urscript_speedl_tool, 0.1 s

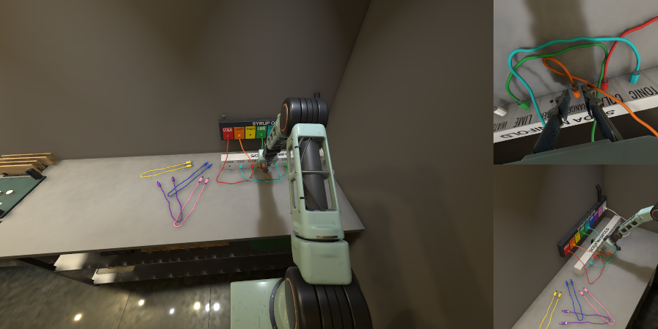R 105 699 719, -3 88 48, -100 0 -7, 29. Base. Head -4 44. Camera 757, 0 69 72, 100 0 0

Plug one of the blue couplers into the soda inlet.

speedl(in_tool([0.019, 0.001, -0.195, 0.00, 0.06, 0.00]), a=5)
rq_move(201)
set_base([0.000, 0.000, 0.00])
set_head([0.00, 0.00])
